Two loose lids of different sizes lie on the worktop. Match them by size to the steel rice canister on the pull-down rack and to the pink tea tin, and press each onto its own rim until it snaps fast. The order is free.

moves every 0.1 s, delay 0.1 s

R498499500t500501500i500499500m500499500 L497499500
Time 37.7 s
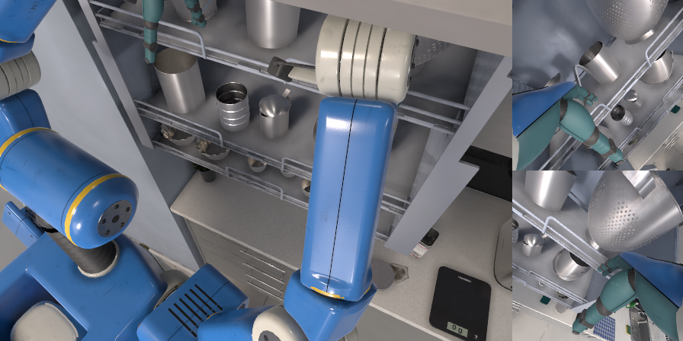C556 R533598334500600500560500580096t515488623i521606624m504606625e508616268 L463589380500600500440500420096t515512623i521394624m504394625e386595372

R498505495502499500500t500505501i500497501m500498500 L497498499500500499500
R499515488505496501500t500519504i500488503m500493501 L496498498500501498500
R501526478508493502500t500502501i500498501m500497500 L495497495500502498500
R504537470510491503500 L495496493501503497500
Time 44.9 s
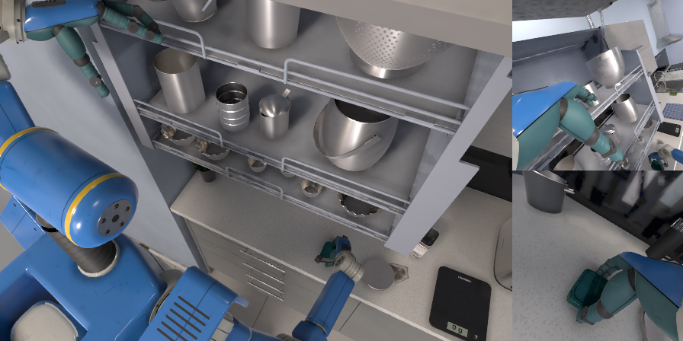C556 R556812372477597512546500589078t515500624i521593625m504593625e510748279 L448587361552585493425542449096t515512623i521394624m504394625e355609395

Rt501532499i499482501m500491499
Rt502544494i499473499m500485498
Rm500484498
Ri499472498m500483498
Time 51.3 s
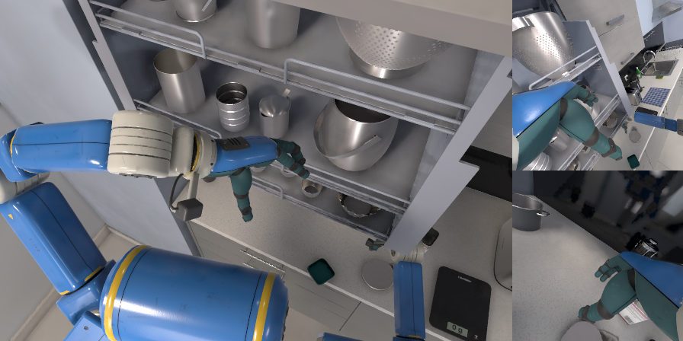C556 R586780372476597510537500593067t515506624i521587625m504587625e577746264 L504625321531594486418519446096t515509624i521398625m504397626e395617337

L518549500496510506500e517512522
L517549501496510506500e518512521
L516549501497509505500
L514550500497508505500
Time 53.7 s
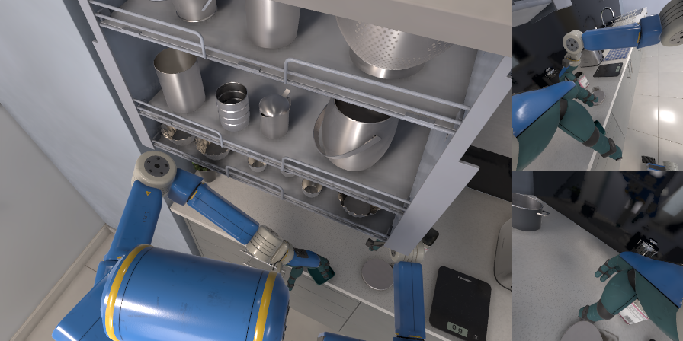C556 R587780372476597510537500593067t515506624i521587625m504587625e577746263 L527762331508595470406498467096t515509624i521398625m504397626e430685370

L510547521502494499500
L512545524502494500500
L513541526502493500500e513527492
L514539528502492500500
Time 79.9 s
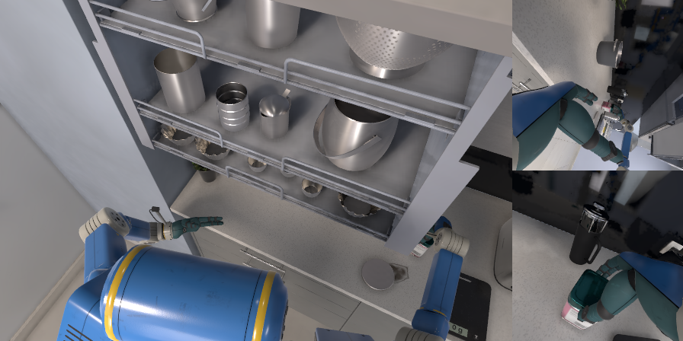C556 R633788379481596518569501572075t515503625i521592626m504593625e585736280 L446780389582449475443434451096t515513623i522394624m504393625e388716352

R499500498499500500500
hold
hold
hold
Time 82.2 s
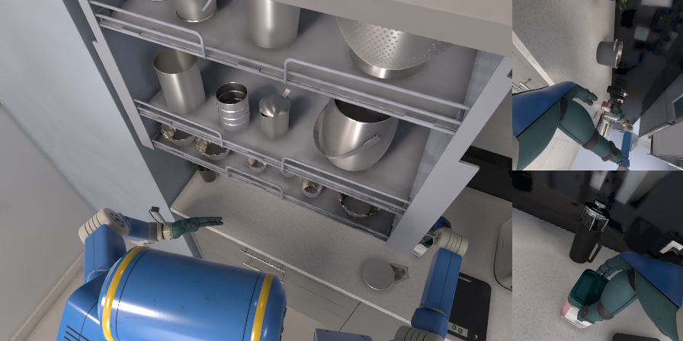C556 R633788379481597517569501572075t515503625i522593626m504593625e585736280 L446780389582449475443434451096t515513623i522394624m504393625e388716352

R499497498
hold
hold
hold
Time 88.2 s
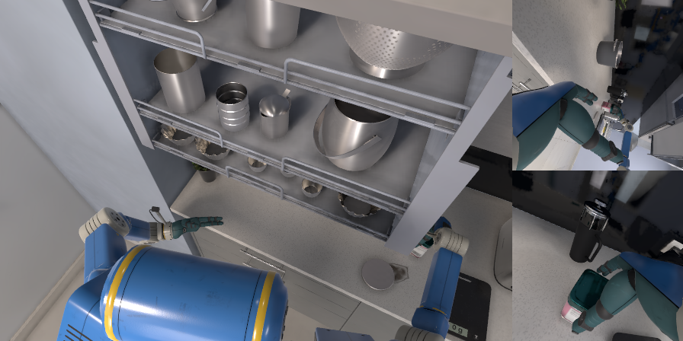C556 R633789379481597517569501572096t516488623i521602626m504606625e585736280 L446780389582449475443434451096t515513623i522394624m504393625e388716352

R490473495505502501500m500495500
R480472491509504503500i500502499m500497500
R470478486513505504500i500503498
R464486484515506505500t500499500i500507498m500500499
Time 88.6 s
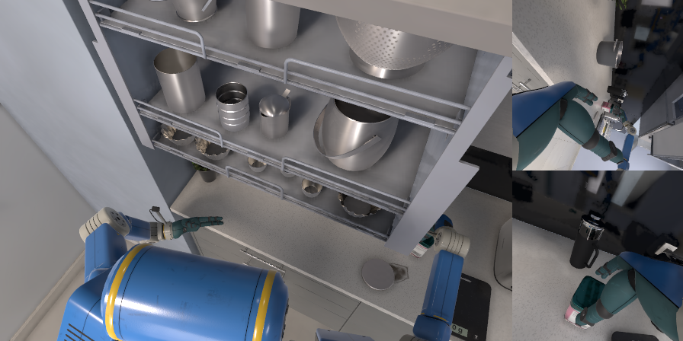C556 R627778377479594526572496569084t515498625i521595627m504597625e583741269 L446780389582449475443434451096t515513623i522394624m504393625e388716352

R461491484516507506500t501510501i500501500m500497500
R461492485516507506500t500501500i500504498m500499500
R461493485517507506500
R461492485517507505500i500503498m500501500
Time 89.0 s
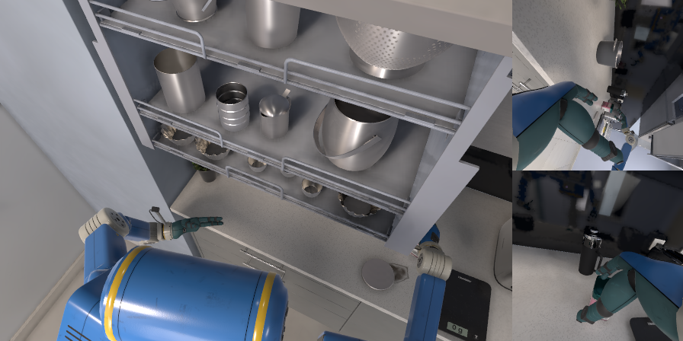C556 R611774371476583550579487560079t515502625i521597627m504595625e569752255 L446780389582449475443434451096t515513623i522394624m504393625e388716352

R461492484517507505500i500503498
R462494484516507505500
R464497483516507505500e450511477
R467500481516507506500t500507501i500503499m500497500e451506476
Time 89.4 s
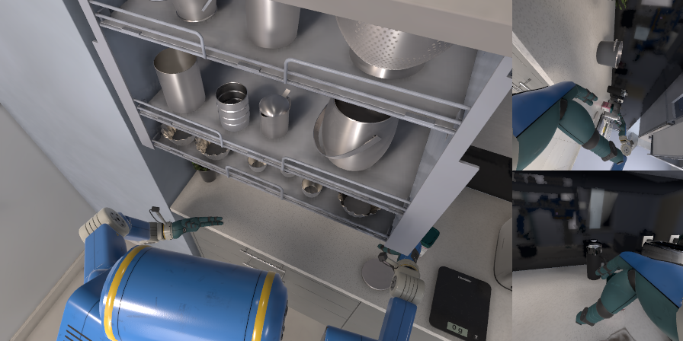C556 R594771366477567571586480546082t515499625i521595627m504595625e547759244 L446780389582449475443434451096t515513623i522394624m504393625e388716352

R470506479516508506500t501522500i500494501m500492500e450502477
R475513476515509506500t500499499i501504498m500501500e451499479
R481523472515509507500t500492499i501507498m500503500
R488531468513509507500
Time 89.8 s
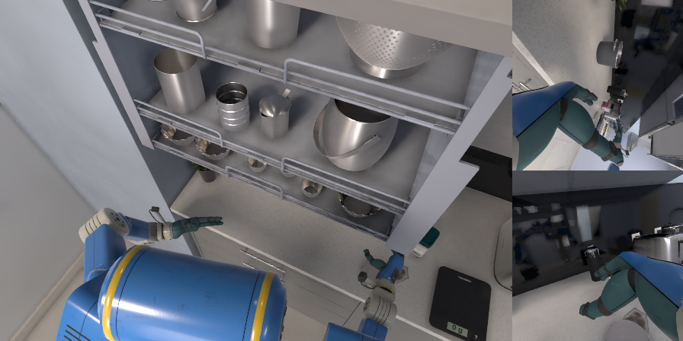C556 R583774357482547587593479530069t515508625i521591628m504592625e526759234 L446780389582448475443434451096t515513623i522394624m504393625e389716352

R498538467510509506500
R507542468508508506500i500505498
R512543470507507505500t500501500i500506498
R513542471506507505500t501514501i500499500m500495500
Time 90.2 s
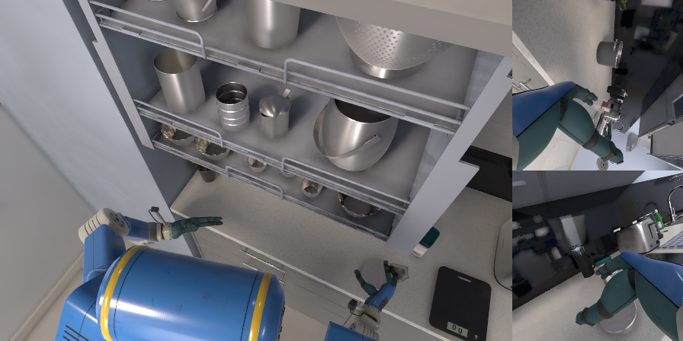C556 R582791343490532594598485515082t515498625i521595627m504595625e525757226 L446780389582448475443434451096t515513623i522394624m504393625e389716352

R511537475504506505500t501527500i500491502m500491500
R509531478503505504500t500497499i500506498m500501500
R506521485502504502500i500509497
R504513490502503502500i500507497
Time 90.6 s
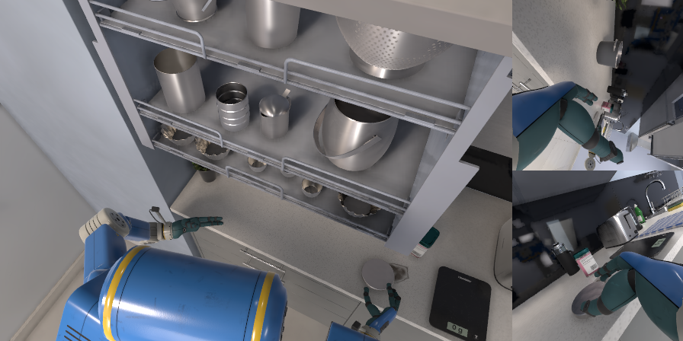C556 R587806333497526597599490506067t515510625i521593627m504591625e529756225 L446780389582449475443434451096t515513623i522394624m504393625e389716352

R503506494i500500499
Rt500497500i500497500
Ri500498500
R500499499
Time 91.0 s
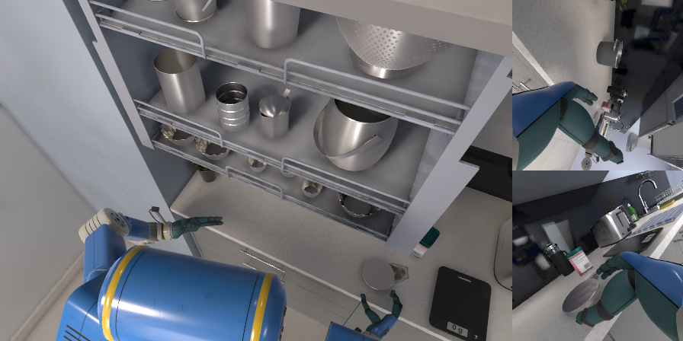C556 R588808332498525597600491504082t515498624i521595626m504595625e530756225 L446780389582449475443434451096t515513623i522394624m504393625e389716352

hold
Ri500504500m500504500
Ri501512497m500517498
Ri502520493m500521496
Ri502520492m500521495
Ri502518491m500518494
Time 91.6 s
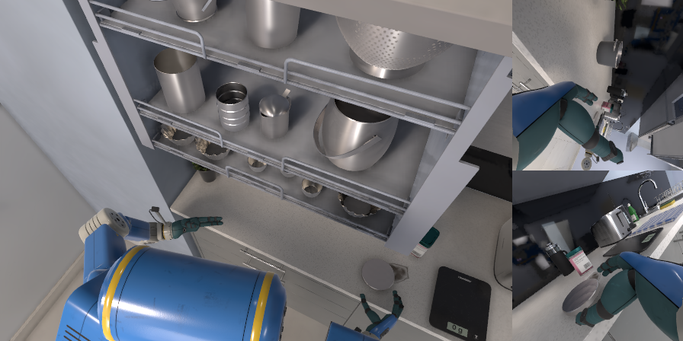C556 R588808332498525597600491504096t515498624i522610621m504613623e529756225 L446780389582448475443434451096t515513623i522394624m504393625e389716352

Ri501511494m500513496
Ri501507496m500510497
Rm500507498
Ri500502499m500507498
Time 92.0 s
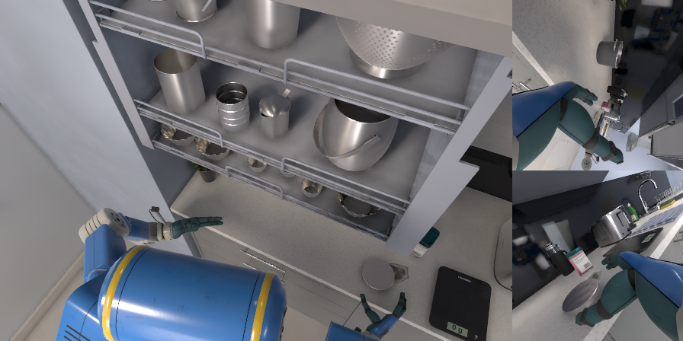C556 R588808332498525597600491504096t515498624i524625614m504630618e529756225 L446780389582448475443434451096t515513623i522394624m504393625e389716352

Rm500507497
Rm500506497
hold
hold
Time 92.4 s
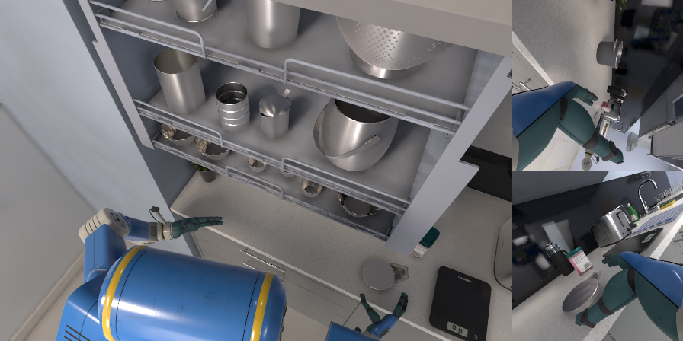C556 R588808332498525597600491504096t515498624i524627613m504638614e529756225 L446780389582448475443434451096t515513623i522394624m504393625e389716352

hold
hold
R501499499
R501500499
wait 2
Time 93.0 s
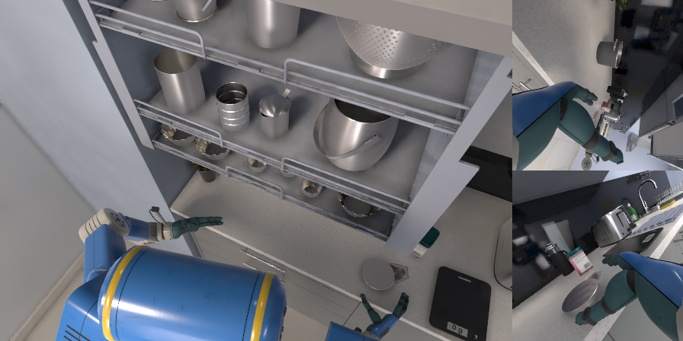C556 R588808332498525597600491504096t515498624i524627613m504639614e530757225 L446780389582448475443434451096t515513623i522394624m504393625e389716352

hold
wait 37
R500501510
R500504522
R500506532
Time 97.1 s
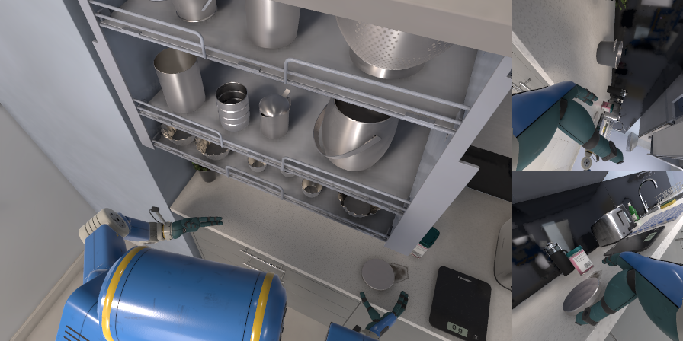C556 R588809336498524597600491504096t515498624i524627613m504639614e530758230 L446780389582449475443434451096t515513623i522394624m504393625e389716352

R500508535
R500507529499499500500
R500504520
R500502512500500500500
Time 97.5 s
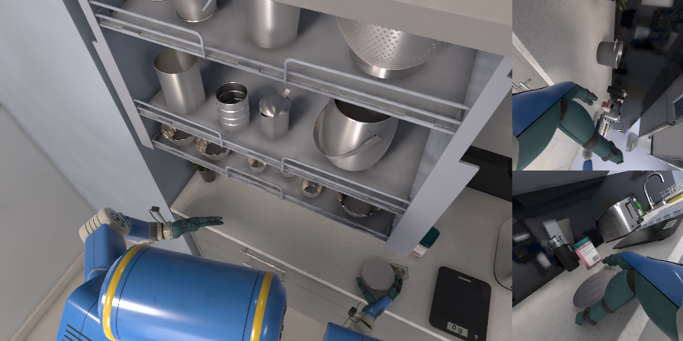C556 R588813349497525597599491505096t515498624i524627613m504639614e532761241 L446780389582448475443433451096t515513623i522394624m504393625e389716352

R500500507
R500500502
hold
hold
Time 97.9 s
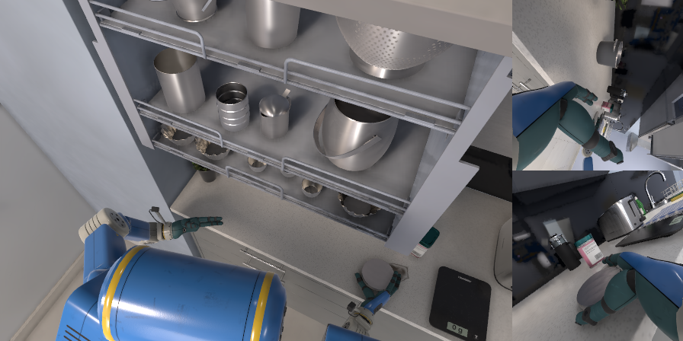C556 R588813351497525597599491505096t515498624i524627613m504639614e532761243 L446780389582448475443434451096t515513623i522394624m504393625e389716352

hold
hold
Rt500505500i497464512m500460511
Rt500507500i497462512m500456511
Ri498468508m500475507
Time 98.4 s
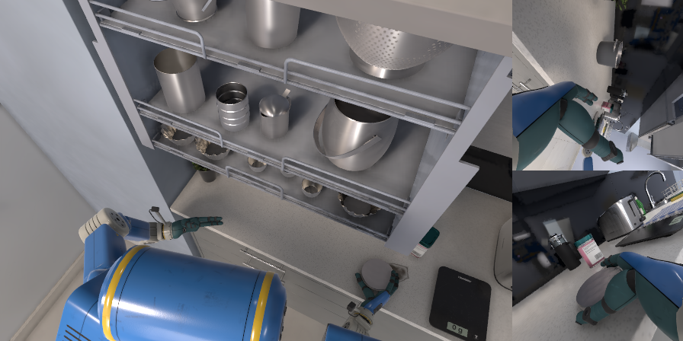C556 R588813351497525597599491505096t515496623i521599624m504617622e532761243 L446780389582448475443434451096t515513623i522394624m504393625e389716352

Rt500502502i500494502
Rt500518504i500494501m500488503
Rt500531503i500487501m500483504
R501499499500500500500t500539501i499482500m500481504
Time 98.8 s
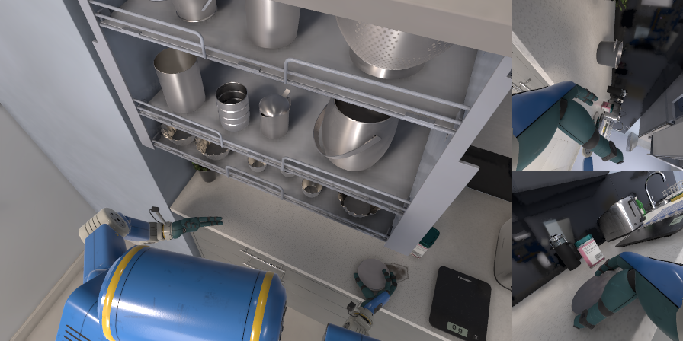C556 R588813351497525597599491505090t516497625i521585626m504617622e532761243 L446780389582448475443434451096t515513623i522394624m504393625e389716352

Rt499534500m501478504
Rt500534497i500490498m501469504
Rt499532497m502467504
Rt499531497m502466504
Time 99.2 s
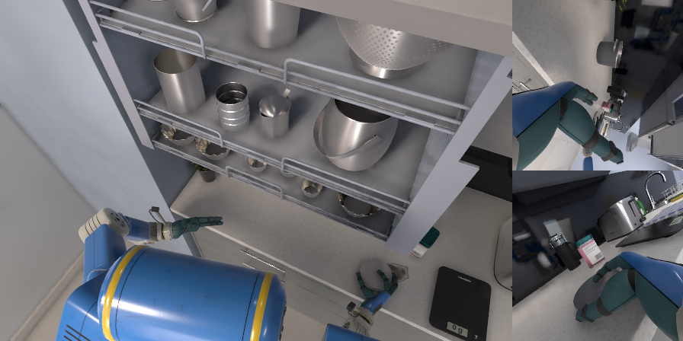C556 R588813351498525597599491505079t517501625i521569624m503621621e532761243 L446780389582448475443434451096t515513623i522394624m504393625e389716352

hold
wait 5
Rt497532497
hold
R500492499
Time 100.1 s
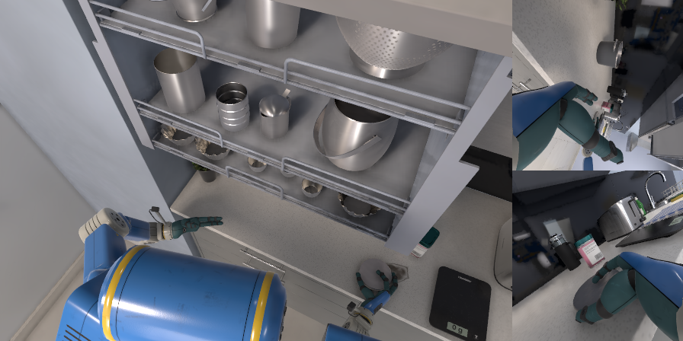C556 R588813351497525597599491505079t516500625i521569624m503620621e532761243 L446780389582448475443434451096t515513623i522394624m504393625e389716352

R500482499
R500478499
R500480499
R500487499
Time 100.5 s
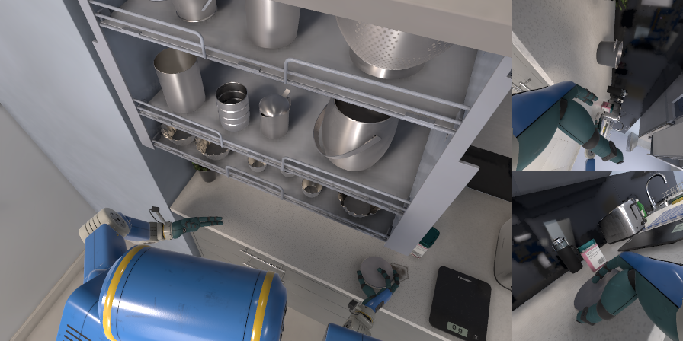C556 R588806351497525597599491505079t515500624i521569624m503620621e528761240 L446780389582448475443434451096t515513623i522394624m504393625e389716352

hold
hold
R501499499
hold
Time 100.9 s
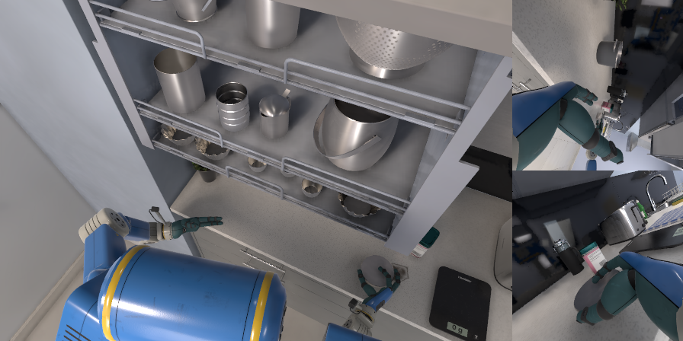C556 R588805352497525597599491505079t515500624i521569624m503620621e528761240 L446780389582449475443434451096t515513623i522394624m504393625e389716352

hold
hold
hold
hold
hold
Rt499532498m502466504
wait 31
Rm502465504
hold
hold
hold
hold
hold
hold
hold
hold
hold
hold
hold
hold
hold
hold
R499498499
R491496498500496500500
R481494498500491500500
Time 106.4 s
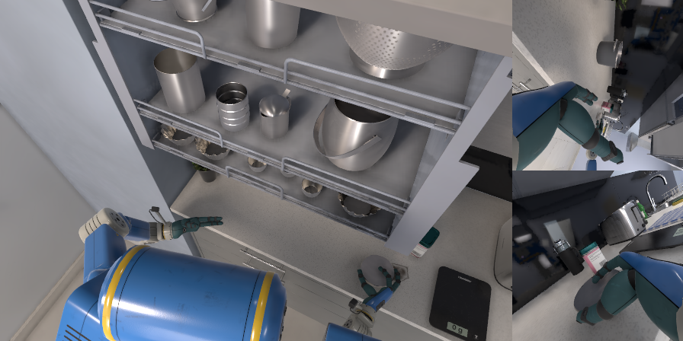C556 R587804352497525597599491506079t515500624i521569624m504620621e528760239 L446780389582448475443434451096t515513623i522394624m504393625e389716352

R472492497501486500500
R464490497501483500500
R461489496500481500500
R460489497500481500500
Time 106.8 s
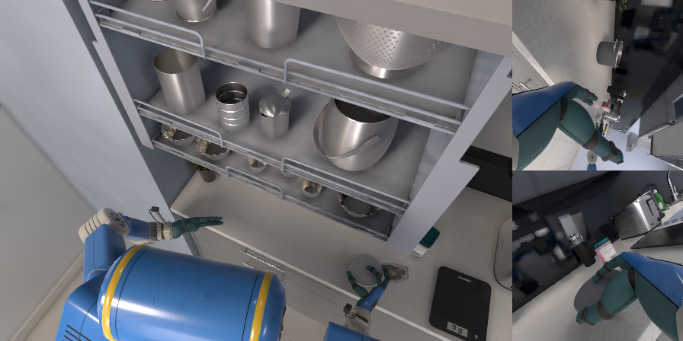C556 R573801351476525594596491526079t515500624i521569624m504620621e537757228 L446780389582448475443434451096t515513623i522394624m504393625e389716352

R460489497500481500500
R459489498500480500500
R460489498501480500500
R460489498501480500500
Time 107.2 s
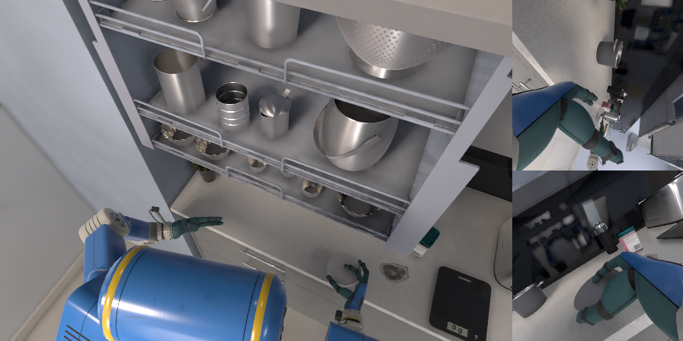C556 R554797350451526583585491553079t515500624i521569624m504620621e551752223 L446780389582448475443434451096t515513623i522394624m504393625e389716352

R461489499500481500500
R460488499500481500500t499531498m501464504
R459488499500481500500
R459488499500480500500
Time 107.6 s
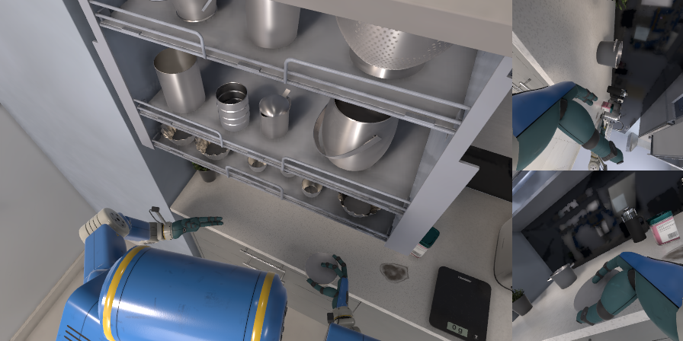C556 R536793349430525566567491574079t515500624i521569624m504620621e565748227 L446780389582449475443434451096t515513623i522394624m504393625e389716352

R459487499500481500500
R458486499500481500500
R456483500501480500500
R455480500501480500500
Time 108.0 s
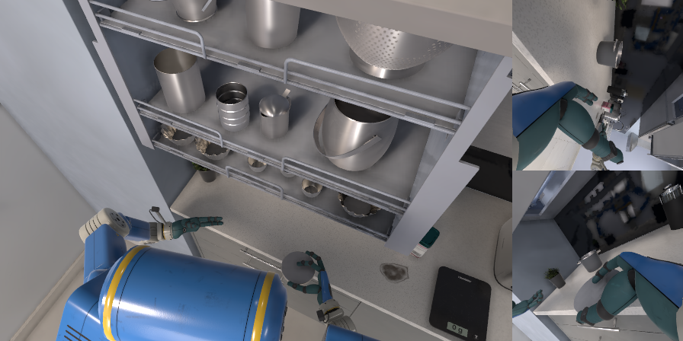C556 R517788348414525544543491590079t515500624i521569624m504620621e577744238 L446780389582449475443434451096t515513623i522394624m504393625e389716352

R453476500500481500500
R454474501500482500500
R454470501500483500500
R455467501500485500500
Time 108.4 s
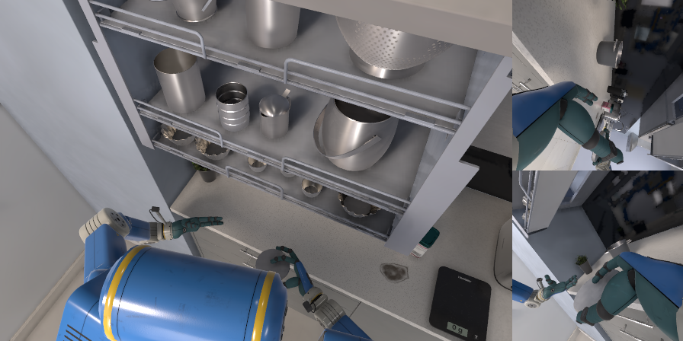C556 R496778347405525519517490598079t515500624i521569624m504620621e585741255 L446780389582449475443434451096t515513623i522394624m504393625e389716352

R457463501500487500500
R460461500501488500500
R463458500500490500500
R464455501500492500500
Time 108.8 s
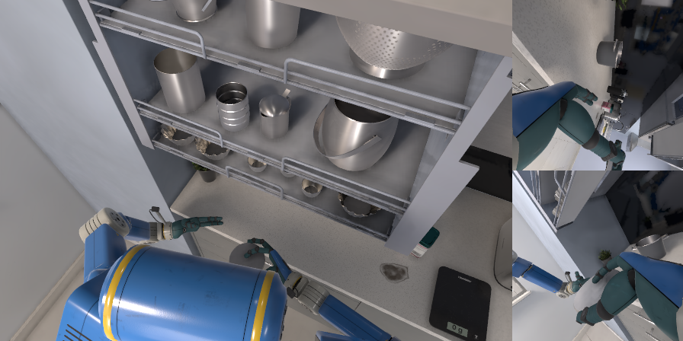C556 R478763347403525501498490600079t515500624i521569624m504620621e585738271 L446780389582448475443434451096t515513623i522394624m504393625e389716352

R468454501500494500500
R470452501501495500500e491497531
R473452501501497500500
R475450501
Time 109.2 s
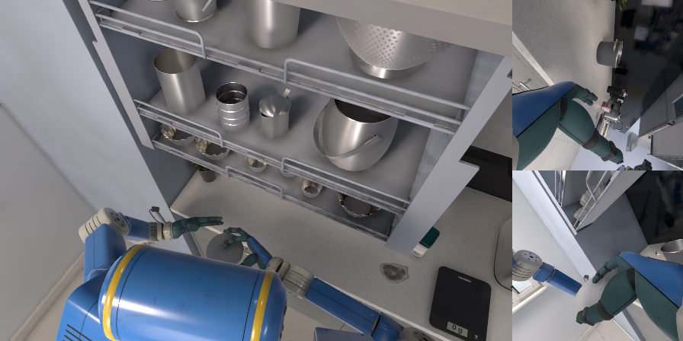C556 R464743348404526493490490599079t515500624i521569624m504620621e581738283 L446780389582448475443434451096t515513623i522394624m504393625e389716352

R478449502
R479448502500502501500
R481448504500504501500e473505527
R481447505500505500500m502463504e470502532
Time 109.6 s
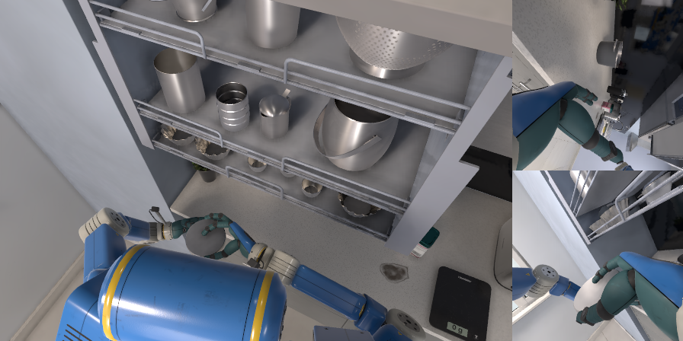C556 R454722349403525494491491599079t515500624i521569624m504620621e571741293 L446780389582448475443434451096t515513623i522394624m504393625e389716352

R483448506500507500500e466499533
R484447508501508501500
R485447510501510500500
R486447510500512500500e462479543
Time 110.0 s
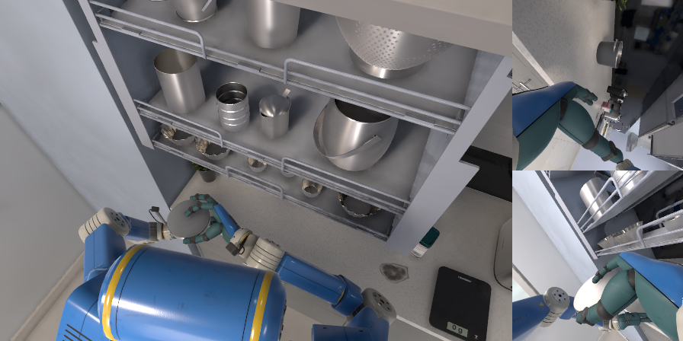C556 R447700354403525504502490600080t515500624i521569624m504619621e555739308 L446780389582448475443434451096t515513623i522394624m504393625e389716352

R488448511500513500500e474459550
R489448513500514500500e481442553
R491448515500516500500e482432549
R492448515501518501500e480424542
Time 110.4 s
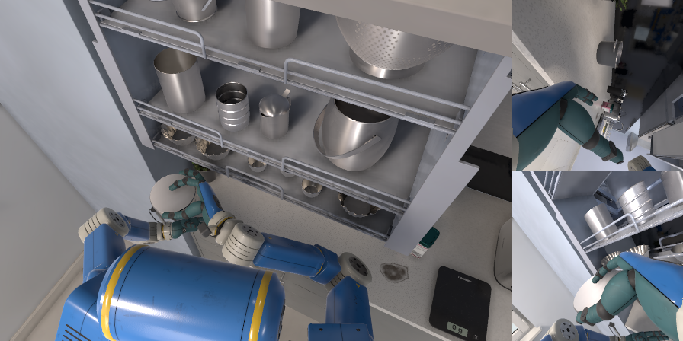C556 R441678360406525523521491597080t515500624i521569624m504619621e545717330 L446780389582448475443434451096t515513623i522394624m504393625e388716352

R492449515501519500500e480420534
R502500500500500501500
R503499503500501501500
hold
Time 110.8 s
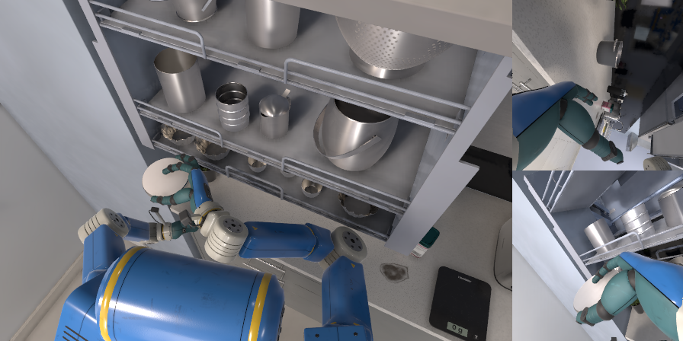C556 R440671363408525531529491595080t515500624i521569624m504619622e543711332 L446780389582448475443434451096t515513623i522394624m504393625e389716352

R501499498
hold
hold
hold
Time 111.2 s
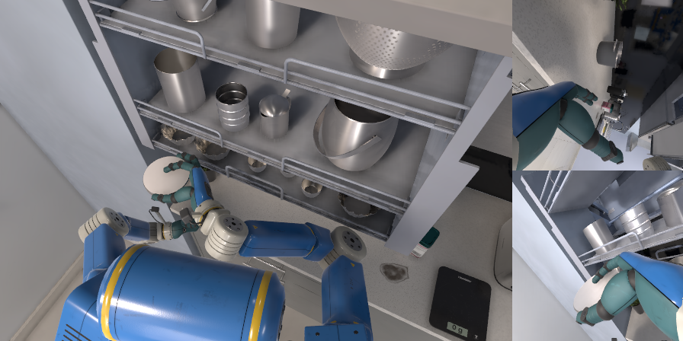C556 R440671363408525531530491595080t515499624i521569624m504619622e543711332 L446780389582448475443434451096t515513623i522394624m504393625e389716352

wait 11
Rt500532498m500463504
hold
hold
hold
hold
